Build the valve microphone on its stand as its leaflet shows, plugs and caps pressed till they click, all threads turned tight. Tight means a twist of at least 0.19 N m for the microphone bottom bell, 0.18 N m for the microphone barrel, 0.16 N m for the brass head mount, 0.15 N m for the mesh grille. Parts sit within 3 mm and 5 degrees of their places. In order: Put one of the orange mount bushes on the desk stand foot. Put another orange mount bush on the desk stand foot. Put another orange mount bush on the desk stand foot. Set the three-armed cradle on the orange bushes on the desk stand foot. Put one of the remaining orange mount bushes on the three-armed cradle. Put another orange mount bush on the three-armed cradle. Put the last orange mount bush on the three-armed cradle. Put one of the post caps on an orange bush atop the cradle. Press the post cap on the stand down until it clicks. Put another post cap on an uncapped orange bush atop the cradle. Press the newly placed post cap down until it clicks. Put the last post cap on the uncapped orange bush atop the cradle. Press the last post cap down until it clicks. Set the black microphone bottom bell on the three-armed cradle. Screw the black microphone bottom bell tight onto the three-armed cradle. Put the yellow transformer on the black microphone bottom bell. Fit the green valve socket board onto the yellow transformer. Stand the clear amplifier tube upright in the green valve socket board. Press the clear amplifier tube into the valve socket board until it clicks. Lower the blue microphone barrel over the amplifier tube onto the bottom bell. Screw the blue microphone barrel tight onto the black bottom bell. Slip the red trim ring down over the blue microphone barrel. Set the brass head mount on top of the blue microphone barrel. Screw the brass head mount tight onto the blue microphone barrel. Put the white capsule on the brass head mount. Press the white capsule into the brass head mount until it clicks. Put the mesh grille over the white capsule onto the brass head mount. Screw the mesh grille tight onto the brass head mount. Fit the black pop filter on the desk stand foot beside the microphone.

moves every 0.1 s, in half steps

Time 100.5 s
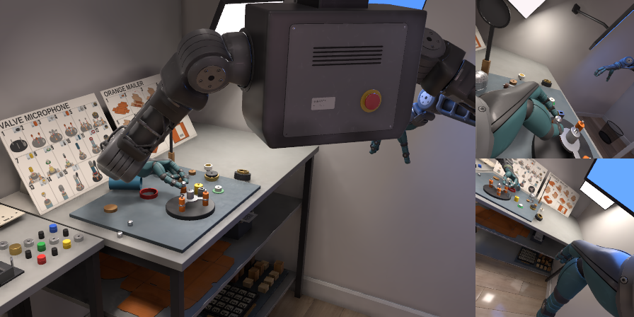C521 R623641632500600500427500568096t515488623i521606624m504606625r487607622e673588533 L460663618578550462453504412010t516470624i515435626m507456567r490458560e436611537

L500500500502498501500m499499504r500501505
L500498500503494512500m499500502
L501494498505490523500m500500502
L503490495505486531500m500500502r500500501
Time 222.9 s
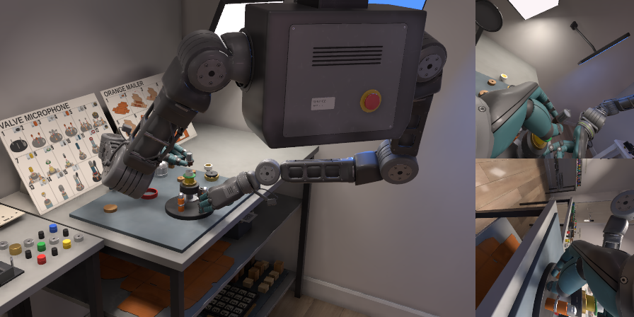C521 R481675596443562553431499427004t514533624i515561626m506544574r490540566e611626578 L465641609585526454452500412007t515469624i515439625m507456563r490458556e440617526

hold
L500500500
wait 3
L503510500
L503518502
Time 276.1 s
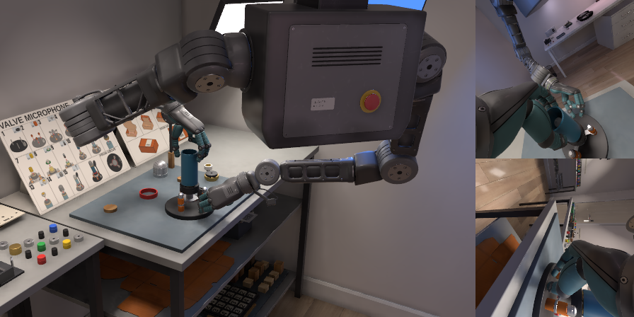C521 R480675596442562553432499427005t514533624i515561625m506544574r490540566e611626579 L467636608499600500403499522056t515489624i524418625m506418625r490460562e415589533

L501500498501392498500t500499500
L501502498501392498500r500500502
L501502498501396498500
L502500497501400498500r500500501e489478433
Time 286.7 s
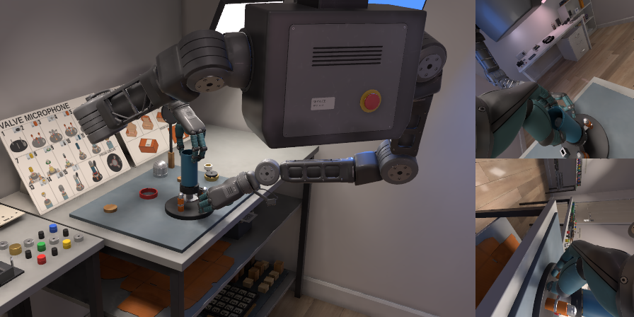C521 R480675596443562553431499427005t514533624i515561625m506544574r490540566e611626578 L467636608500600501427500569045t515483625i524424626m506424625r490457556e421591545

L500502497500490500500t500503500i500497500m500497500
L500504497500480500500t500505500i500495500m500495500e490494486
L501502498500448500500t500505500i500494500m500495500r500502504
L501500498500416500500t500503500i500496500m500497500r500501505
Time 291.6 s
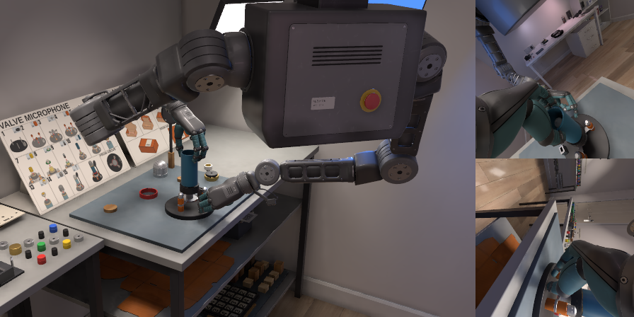C521 R480675596442562553432499427005t514533624i515561626m506544574r490540566e610625578 L467636608500600501424500565043t515483624i524425625m506425625r489457555e420591542

L500502500499528502500
Ri501500500
hold
hold
L501502498500498500500t500487498i499507499m500506499
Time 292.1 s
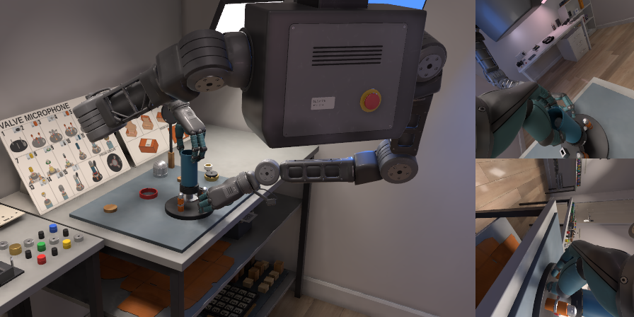C521 R480675596442562553432499427005t514532624i515561625m506544574r490540566e610625579 L467636608500600500428500569043t515483624i524425625m506424625r489457555e421590545

L501502498500496500500t500495500i500502500m500502500
L501502498500490500500t500501500i500499500m500499500
L501502498500478500500t500503500i500497500m500497500
Rt506500501 L501502498500444500500t501505500i500495500m500495500
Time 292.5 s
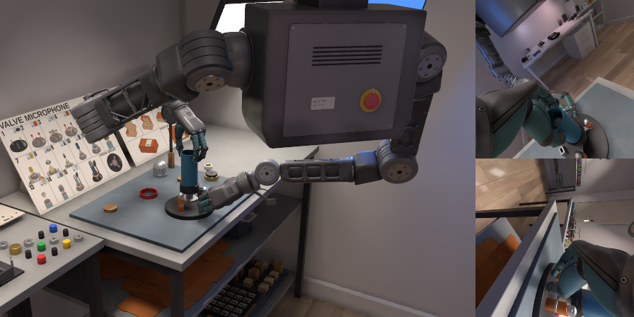C521 R480675596442562553432499427005t514533624i515561625m506544574r490540566e610625579 L467636608500600500420499560048t515485624i524423625m506422625r489457555e420590544

L501502498500412500500t501505500i500494500m500495500r500502505e467492430
L500502497500396500500t500503500i500496500m500497500r501501505
L500500497501392498500t500501500r501501505
L501500498501390498500i499500500r500501506
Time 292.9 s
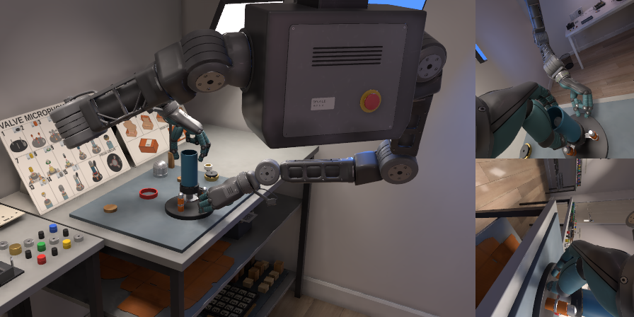C521 R480675596443562553432499427004t514533624i515561625m506544574r490540566e611626578 L467636608499600500400499492056t515489625i524418625m506418625r490459561e413588528

L501500498500392500500t500499500r500501505
L501500498500396500500
L502500497501400498500r500500502e488478435
L505500496503402500500r500500501e509516443
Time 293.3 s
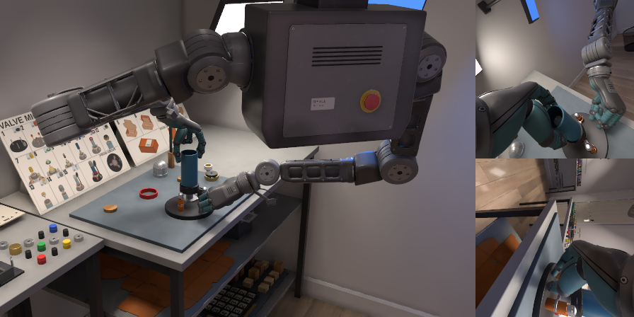C521 R480675596443562553431499427004t514533624i515561625m506544574r490540566e611626578 L467636608500600500431499428055t515488625i523418625m506418625r490460566e409582513

L507500497503402500500e536564447
L504500501500398500500e554590462
L501502498500394500500
L500500500500392500500e572596502
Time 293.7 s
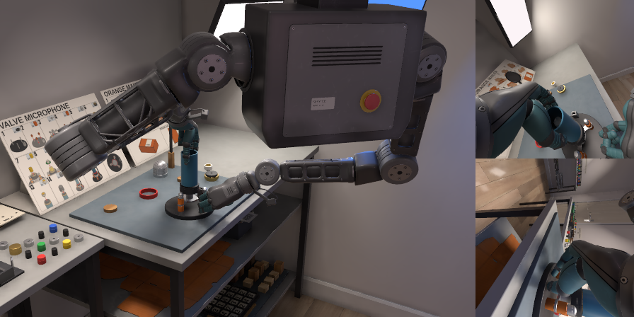C521 R480675596443562553431499427004t514533624i515561625m506544574r490540566e611626578 L467636608500600500495500400055t515488625i523418625m506418625r490460566e418597505

Ri502499500 L500500500502390501500
L503500500499390502500
L503500500499390502500
L504500498499418502500
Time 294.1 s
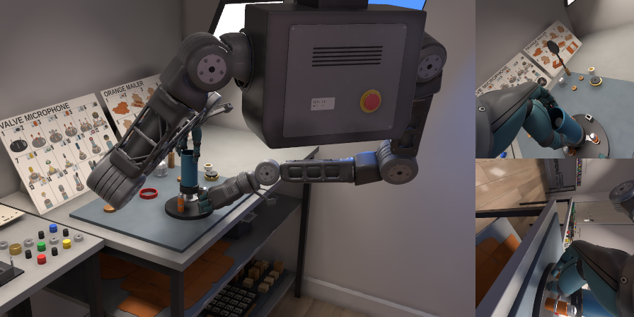C521 R480675596443562553431499427004t514533625i515561625m506544574r490540566e611626578 L467636608501600501565501424055t515488625i523418625m506418625r490460566e436616512

Rt505499500 L504500498499458502500
hold
Rt505498500
hold
hold
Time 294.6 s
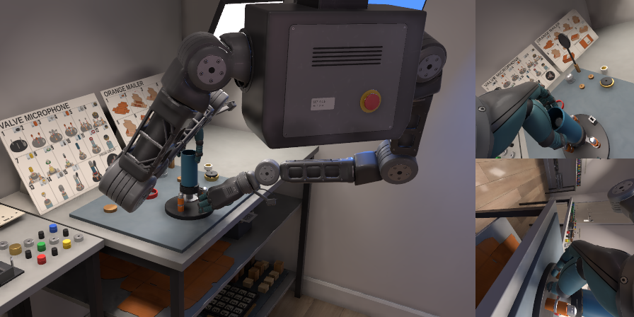C521 R480675596442562553432499427005t514532624i516561625m506544574r490540566e611626579 L467636608500600501573501431055t515488625i523418625m506418625r490460566e442619516

Lt500495500i500505500m500505500
hold
Li500505500m500505500
Lt500496500i500505500m500505500
Lt500501500i500505500m500501500
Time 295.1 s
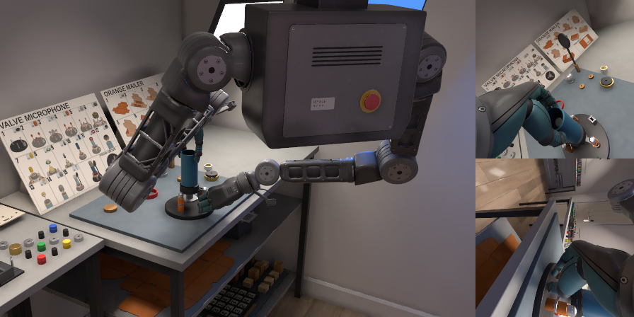C521 R480675596442562553432499427005t514532624i516561625m506544574r490540566e611626579 L467636608500600501573501431046t515485625i523424626m506424626r490460566e442619516

Lt500496499i500502499m500502499
Rt505500501 Lt501488498i500504499m500505498r500500497
Lt501481497i499506499m500508498
L503502500500510500500t501483497i499508499r500500497
Rt506500501 L501502498498548499500t501483497i499510499m500509498r500500497e452466471
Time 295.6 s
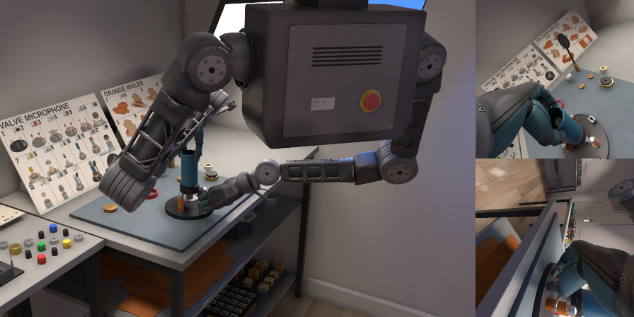C521 R480675596443562553432499427004t514533624i515561625m506544574r490540566e611626579 L467636608500600501571501430044t515482624i523424625m506424625r490460563e441619515

L500502497498586499500
L499502494500608500500r500500497
L502504497501612498500r500499497
Rt505498500i501498500 L502504497500612497500
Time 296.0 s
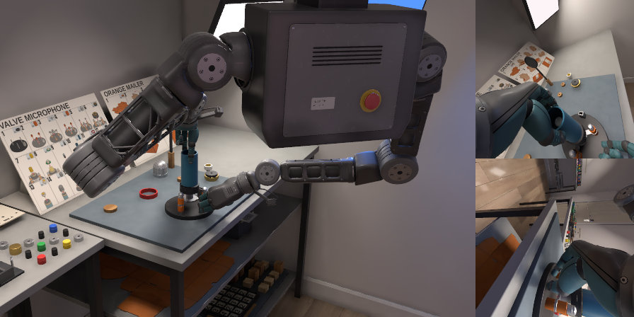C521 R481675596443562553431499427004t514534625i515561626m506544574r490540566e611626578 L467636608499600500511500401043t516482624i524425625m506424625r490459559e424604506

L500502497500612497500r500499497
L501502498500608497500e438408522
L501504498501604498500e448414542
L498504499500598500500r500499499
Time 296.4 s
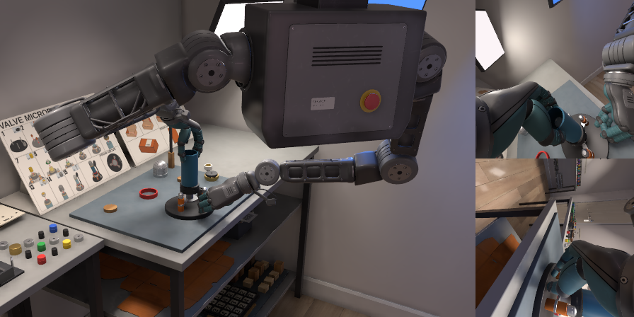C521 R480675596442562553432499427005t514532624i515560625m506544574r490540566e611626578 L467636608499600501440500420043t516482624i524425625m506425625r490458556e411586509

L500504497498594499500
Ri501500500 L502504497498598499500
L500504497498606499500
L501504498498610499500
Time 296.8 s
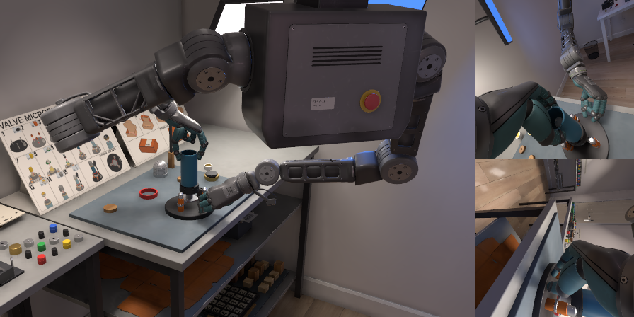C521 R480675596442562553432499427005t514533624i515561625m506544574r490540566e611626579 L467636608500600501403500477043t516482624i524425626m506424625r490457556e412588521

Rt506500500 L501504498498612499500e528516599
L501504498499612502500
L500504497499612502500
L502504497499590502500
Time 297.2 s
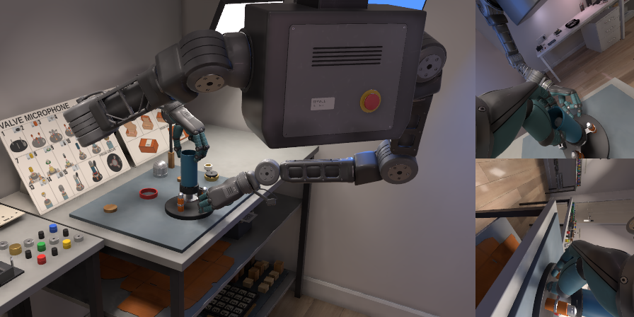C521 R480675596442562553432499427005t514533624i515561625m506544574r490540566e611626579 L467636608501600501415500552043t516482624i524425626m506424625r490457556e419591540

L501502498499548502500
hold
Lt499483497r500499500
hold
